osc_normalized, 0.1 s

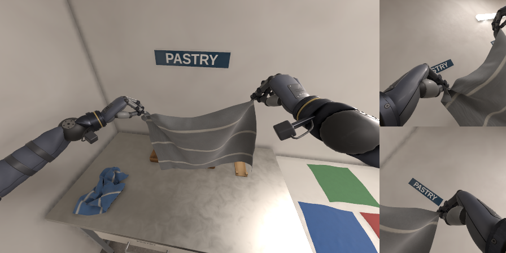R 560 -125 1461, 73 31 -61, 56 24 79, 0, tips 13 48 123, 23 51 126, 4 49 125, -13 47 122, -27 49 109. L 592 267 1353, 59 -59 -56, -50 28 -82, 0, tips 14 -51 122, 24 -51 126, 4 -49 125, -13 -47 122, -28 -49 109. Base. Head 9 37. Camera 136 13 1655, 79 12 -60, 15 -99 0

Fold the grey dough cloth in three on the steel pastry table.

[0.015, 0.031, 0.048, 0.000, 0.001, -0.054, 1.00, 0.000, 0.000, 0.000, 0.000, 0.000, 0.000, 0.000, 0.000, 0.000, 0.000, 0.000, 0.000, 0.000, 0.000, 0.000, 0.045, -0.036, -0.086, -0.057, 0.036, 0.009, 1.00, 0.000, 0.000, 0.000, 0.000, 0.000, 0.000, 0.000, 0.000, 0.000, 0.000, 0.000, 0.000, 0.000, 0.000, 0.000, 0.000, 0.000, 0.000, 0.000, 0.000]
